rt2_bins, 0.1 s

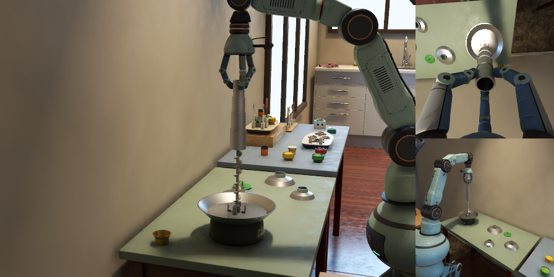R 455 -65 481, -1 1 -100, 81 59 0, 29, tips 0 -21 146, 20 11 146, -20 12 146. Base. Camera 616 1469 650, -4 -98 -21, -100 4 0

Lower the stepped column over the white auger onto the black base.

0 128 128 121 128 128 128 229 128 128 128 128 128 128 128 128 128 128 128 128
